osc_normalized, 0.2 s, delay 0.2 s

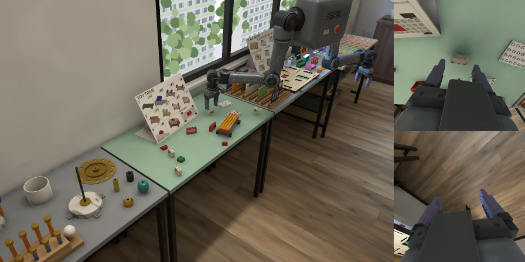R -56 -603 77, 0 0 -100, -97 26 0, 94. L 306 529 70, 0 0 -100, 12 -99 0, 67. Base. Camera -1162 1673 1080, 69 -48 -54, -57 -82 0

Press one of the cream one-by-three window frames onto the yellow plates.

[0.000, 0.000, 0.000, 0.000, 0.000, 0.000, -1.00, 0.007, 0.003, -0.122, 0.000, 0.000, -0.007, -0.42, 0.000, 0.000, 0.000]
